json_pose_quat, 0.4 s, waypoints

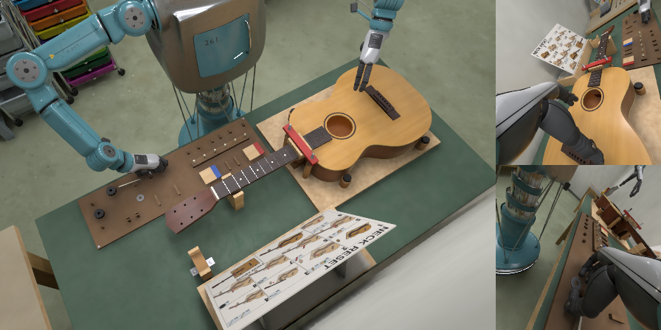R 312 -389 -5, 0 0 -100, 26 97 0, 16, tips 17 25 106, 18 68 107, 6 44 74. L 461 303 229, 0 0 -100, -71 71 0, 96, tips 15 12 123, 21 -106 124, 4 -106 125. Base. Camera 919 -389 1089, -38 24 -89, 52 85 0
{"right": {"position": [0.312, -0.389, -0.005], "rotation": [0.000, 0.129, 0.992, -0.001], "gripper": 0.016, "thumb": [0.017, 0.025, 0.106], "index": [0.018, 0.068, 0.107], "middle": [0.006, 0.044, 0.074]}, "left": {"position": [0.461, 0.303, 0.229], "rotation": [0.001, -0.383, 0.924, 0.002], "gripper": 0.096, "thumb": [0.015, 0.012, 0.123], "index": [0.021, -0.106, 0.124], "middle": [0.004, -0.106, 0.125]}, "base": [0.000, 0.000, 0.000]}

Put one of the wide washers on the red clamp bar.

{"right": {"position": [0.311, -0.390, -0.006], "rotation": [0.000, 0.129, 0.992, -0.002], "gripper": 0.008, "thumb": [0.017, 0.030, 0.106], "index": [0.018, 0.061, 0.108]}}
